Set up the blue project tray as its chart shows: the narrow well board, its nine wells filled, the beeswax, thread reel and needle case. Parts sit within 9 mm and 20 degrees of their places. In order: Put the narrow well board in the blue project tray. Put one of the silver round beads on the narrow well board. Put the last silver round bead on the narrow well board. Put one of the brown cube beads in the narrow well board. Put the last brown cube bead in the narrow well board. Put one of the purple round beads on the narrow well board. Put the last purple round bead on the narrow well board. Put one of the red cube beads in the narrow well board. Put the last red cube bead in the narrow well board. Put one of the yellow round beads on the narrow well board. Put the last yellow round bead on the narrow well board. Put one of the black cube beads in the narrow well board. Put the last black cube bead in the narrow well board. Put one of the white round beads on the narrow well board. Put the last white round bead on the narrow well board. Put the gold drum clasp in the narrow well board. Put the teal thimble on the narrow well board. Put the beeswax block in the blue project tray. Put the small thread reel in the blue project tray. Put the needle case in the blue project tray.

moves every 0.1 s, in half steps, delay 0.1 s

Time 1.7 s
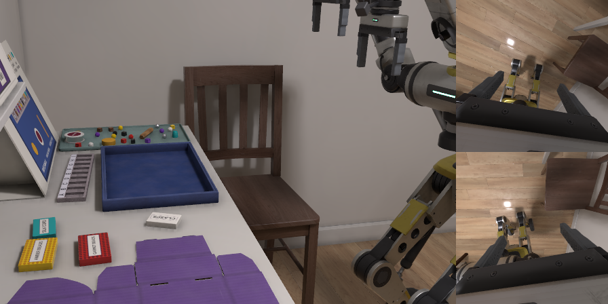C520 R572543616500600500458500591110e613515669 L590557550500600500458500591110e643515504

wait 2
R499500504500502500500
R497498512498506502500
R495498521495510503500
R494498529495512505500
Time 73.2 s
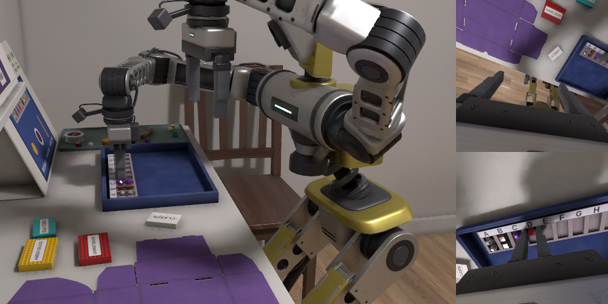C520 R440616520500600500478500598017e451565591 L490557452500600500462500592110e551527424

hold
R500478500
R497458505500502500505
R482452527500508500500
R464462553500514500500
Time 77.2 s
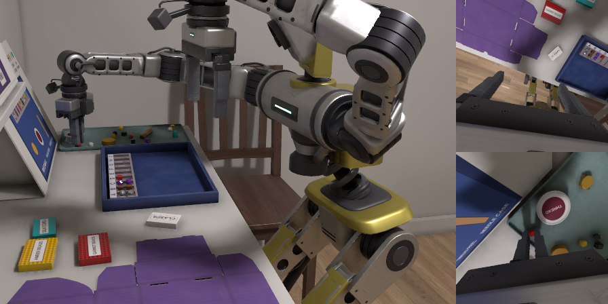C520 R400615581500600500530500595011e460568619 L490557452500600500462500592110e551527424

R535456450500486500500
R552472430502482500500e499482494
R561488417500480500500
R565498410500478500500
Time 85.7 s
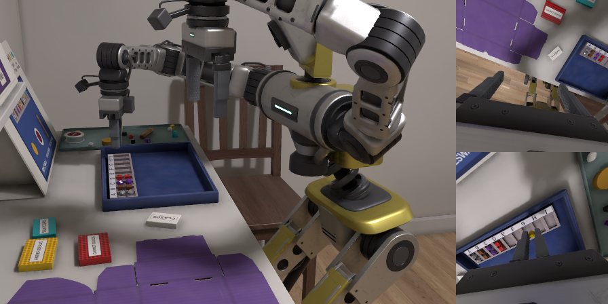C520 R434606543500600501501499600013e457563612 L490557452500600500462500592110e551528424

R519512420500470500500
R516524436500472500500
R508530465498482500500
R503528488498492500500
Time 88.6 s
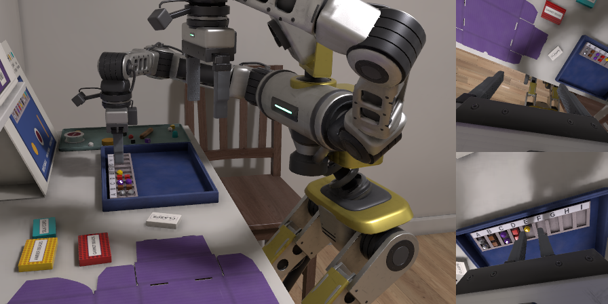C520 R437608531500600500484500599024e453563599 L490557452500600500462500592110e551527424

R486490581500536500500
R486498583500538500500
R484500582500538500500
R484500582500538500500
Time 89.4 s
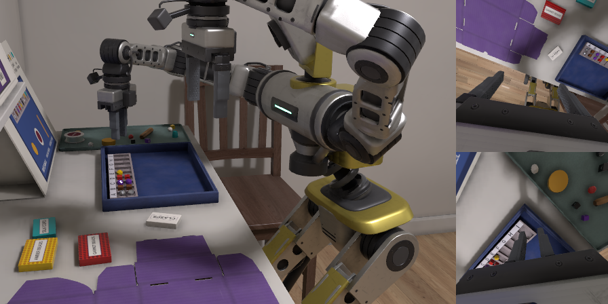C520 R431606566500600500539501592024e465566626 L490557452500600500462500592110e551528424

R484500582502538498500
R484500582502538500500
R486500583500538500500
R486500583500538500500
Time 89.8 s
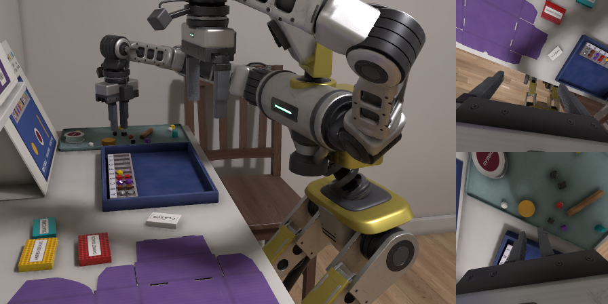C520 R427606584500600500563500577024e473568635 L490557452500600500462500592110e551528424

R486502583502538500500
R486500583502538500500
R484500582500538500500
R484500582500538500500
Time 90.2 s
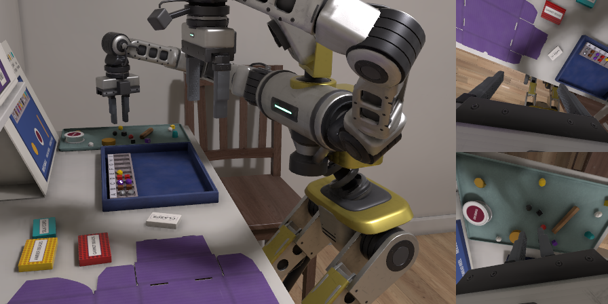C520 R424606602500600500583500556024e480571642 L490557452500600500462500592110e551528424

R486502583500536500500
R487506577502534500500
R487512569502530500500
R493518543500520500500
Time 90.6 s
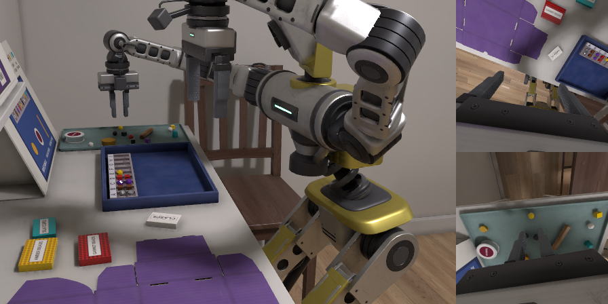C520 R421607618500600500594500533024e485572645 L490557452500600500462500592110e551528424

R496522520500510500500
R499516504
R500508500
hold
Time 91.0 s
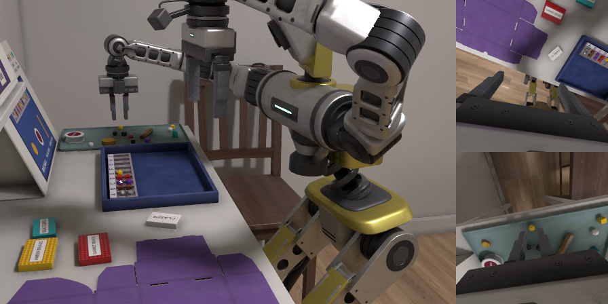C520 R421610623500600500597500526024e486573646 L490557452500600500462500592110e551528424

R500502500
hold
R500500500500502500500
hold
hold
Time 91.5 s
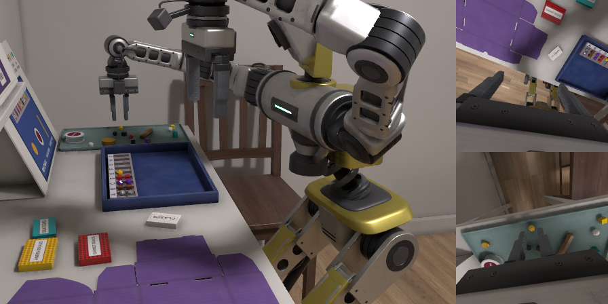C520 R421611623500600500597500525024e486573646 L490557452500600500462500592110e551528424

R500518500
R500534500
R500534500
R500522500
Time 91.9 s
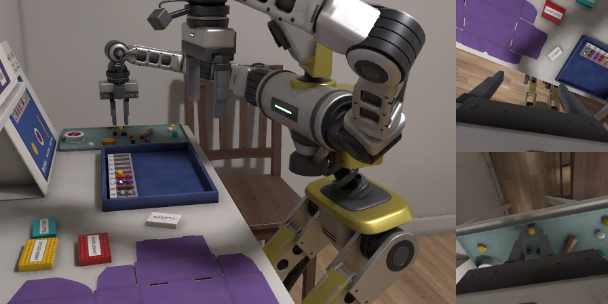C520 R421615623500600500597499525024e487573647 L490557452500600500462500592110e551528424

R500512500
hold
hold
R500500500500500500476
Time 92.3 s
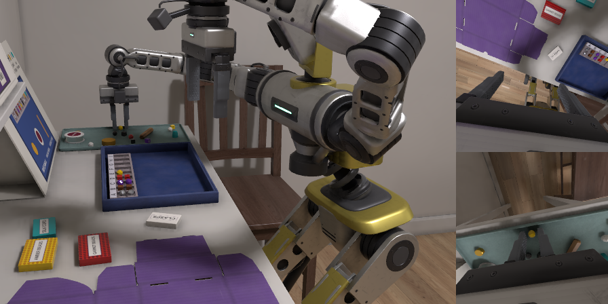C520 R421617623500600500597500525024e487574647 L490557452500600500462500592110e551528424

hold
hold
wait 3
R500478500
R501458496500496500500
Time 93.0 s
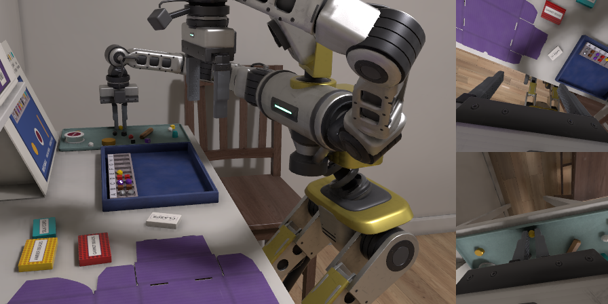C520 R421617623500600500597500525013e487574647 L490557452500600500462500592110e551528424

R506448475500486500500
R511452451500474500500
R515468432500466500500e484488488
R517486422500464500500e485486486
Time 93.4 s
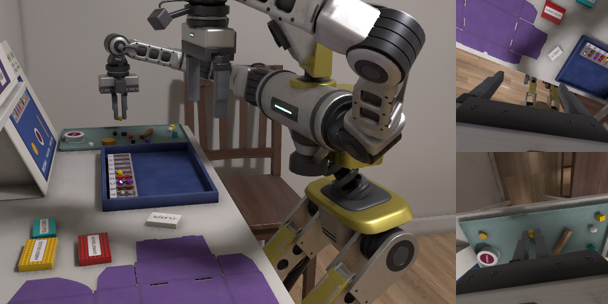C520 R422608618500600500594500535013e485573646 L490557452500600500462500592110e551528424

R518496416500462500500
R521498414500462500500
R521500414500462500500
R518502416500462500500
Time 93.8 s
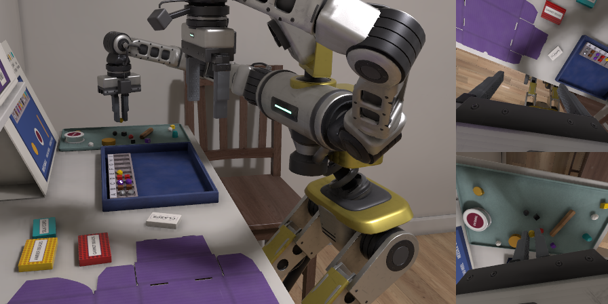C520 R426606600500600501580500559013e481570643 L490557452500600500461500592110e551527424

R518502416498462498500
R519500414498462500500
R519500414498462500500e466480466
R518500416500462500500e464478459
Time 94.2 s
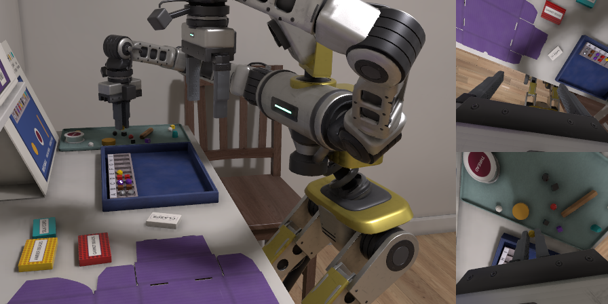C520 R430606582500600500561500580013e474568637 L490557452500600500462500592110e551527424

R518498416500462500500e461486455
R519500414500462500500e461490453
R518500416498462500500
R518500416500462500500
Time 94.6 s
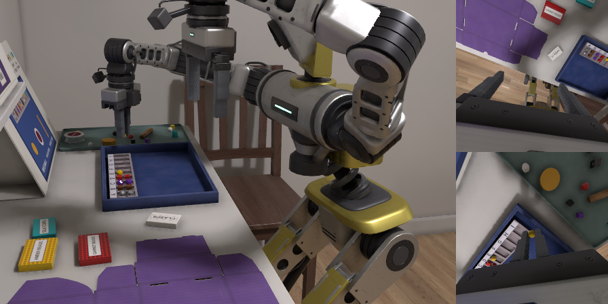C520 R434606564500600501536500593013e465565627 L490557452500600500462500592110e551527424

R518500416500462500500
R521500414500462500500
R521502414498462500500
R518504416498464500500
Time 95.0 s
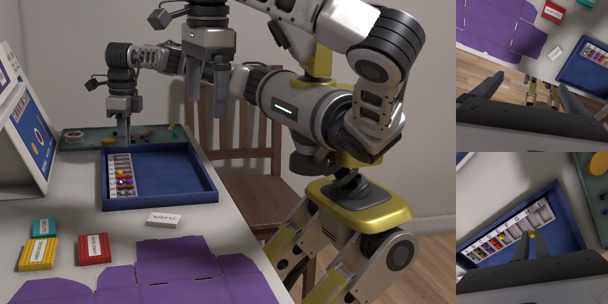C520 R438606546500600501508499600013e458563614 L490557452500600500462500592110e551527424

R516514426500466500500
R513524439500470500500e484502450
R508528465498480500500e492504472
R503526488498490500500
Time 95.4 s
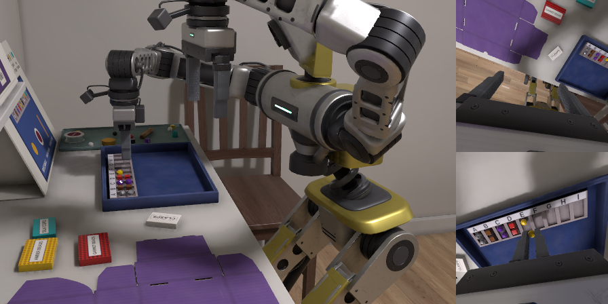C520 R442609530500600501483499598013e453563600 L490557452500600500461500592110e551527424

R500518500500496500500
R500510502
hold
hold
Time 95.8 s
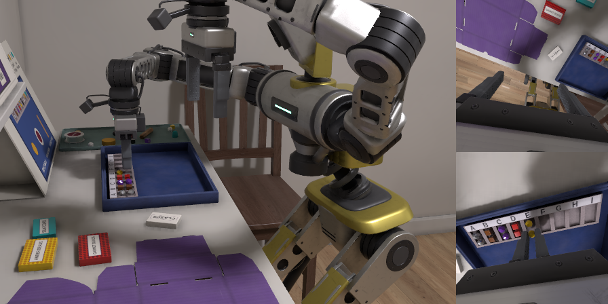C520 R442613528500600500478500598013e452564599 L490557452500600500462500592110e551527424

hold
R500506500
R500514500
R500516500
R500510500500500500510
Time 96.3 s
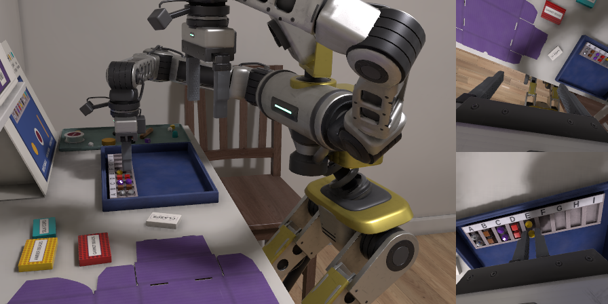C520 R442614528500600500478500598013e452565599 L490557452500600500462500592110e551527424

R500506500500500500506
hold
hold
hold
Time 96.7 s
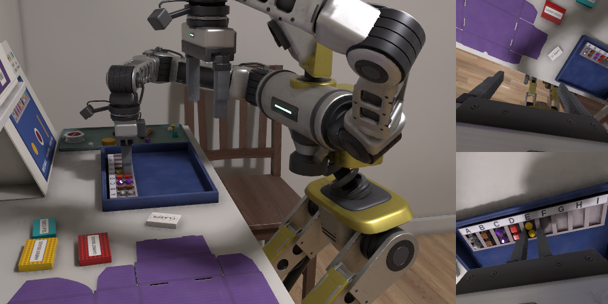C520 R442616528500600500478500598019e452565599 L490557452500600500462500592110e551527424

hold
R500478500
R499458506500498500503
R497452532
R494460564500496500500
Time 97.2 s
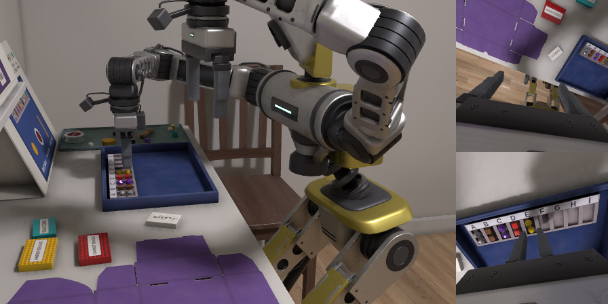C520 R442610529500600500477500597022e453564600 L490557452500600500461500592110e551527424

R491476588500494500500
R488490602500492500500
R487498608500494500500
R489500608500494500500e551510587
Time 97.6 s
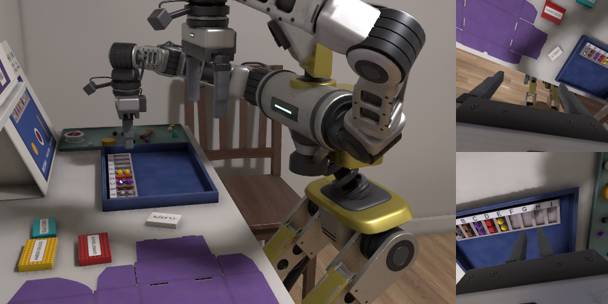C520 R440606549500600500473500596022e458564615 L490557452500600500462500592110e551528424

R489502608500494500500
R489500608500492498500
R489500608502492498500
R490502604502494500500
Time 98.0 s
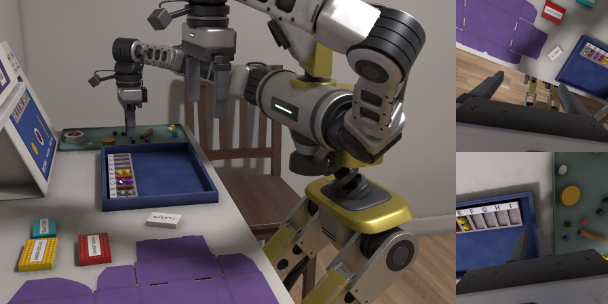C520 R437606572500600499468501595022e470567632 L490557452500600500462500592110e551527424

R490506592502494500500
R492512576
R494518546500498500500
R498522520500498500500
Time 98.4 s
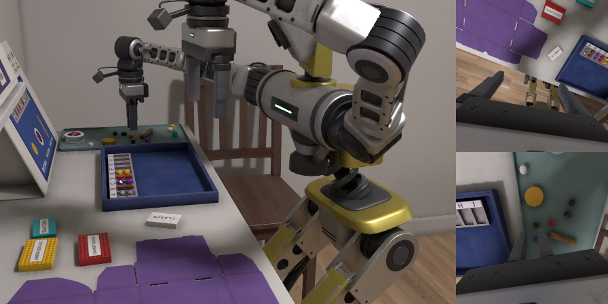C520 R435608590500600500465500594022e480571642 L490557452500600500462500592110e551527424

R499516504
R500508500
R500504498
hold
